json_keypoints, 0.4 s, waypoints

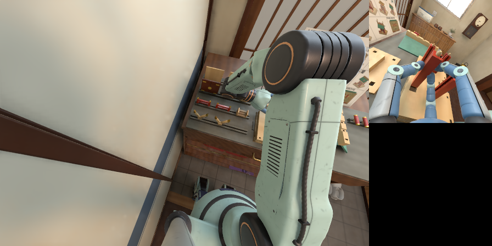R 450 -97 139, -1 -99 -15, -100 1 0, 19, tips 0 -22 146, 13 8 145, -13 9 145. Base. Camera 30 228 641, 40 12 -91, 30 -95 0
{"arm": {"points": [451.4, 21.2, 157.5, 470.0, -97.6, 139.4, 430.8, -97.3, 139.4], "thumb": [0.0, -22.0, 146.2], "index": [12.7, 8.4, 144.6], "middle": [-13.0, 8.6, 144.7]}, "base": [0.0, 0.0, 0.000]}

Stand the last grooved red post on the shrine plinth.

{"arm": {"points": [447.5, 19.5, 159.5, 460.5, -97.9, 135.4, 436.5, -98.1, 135.4], "thumb": [0.0, -6.9, 139.2], "index": [10.7, -1.6, 141.5], "middle": [-12.8, 0.6, 142.8]}, "base": [0.0, -0.1, 0.000]}
